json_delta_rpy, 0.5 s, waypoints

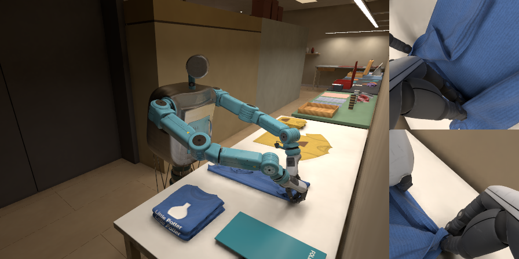R 723 -98 822, -5 25 -97, 94 34 4, 0, tips 14 40 125, 22 50 126, 6 45 124. L 703 40 828, 37 44 -82, -13 90 42, 0, tips 14 -43 126, 22 -51 126, 2 -50 125. Base. Camera 899 -950 1413, -60 73 -34, 77 63 -1

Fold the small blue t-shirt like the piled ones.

{"right": {"thumb": {"thumb_x": 5.5, "thumb_y": 34.1, "thumb_z": -17.2}, "index": {"index_x": -4.1, "index_y": -23.9, "index_z": -12.8}, "middle": {"middle_x": -1.0, "middle_y": -7.7, "middle_z": -4.7}}, "left": {"position": {"x": 0.1, "y": 0.2, "z": 0.0}, "grip": 0.27, "thumb": {"thumb_x": 1.5, "thumb_y": 18.3, "thumb_z": -1.4}, "index": {"index_x": -1.1, "index_y": -19.1, "index_z": 0.0}, "middle": {"middle_x": 2.9, "middle_y": -17.3, "middle_z": -0.4}}}
